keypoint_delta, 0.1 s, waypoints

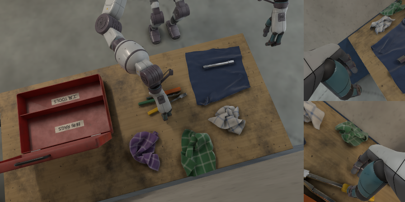R 21 1186 319, -1 100 0, 34 1 -94, 37, tips 21 29 153, 30 86 155, 6 87 154. L 582 1085 679, 1 100 -8, -16 8 98, 36, tips 21 -30 153, 30 -86 155, 6 -86 154. Base. Camera 2020, -3 96 29, 100 4 0

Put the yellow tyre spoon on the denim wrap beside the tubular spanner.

R500497501500500494497500502t500501500i500500500m500500500 L500501499t500500500i500500500m500499500 B499500500
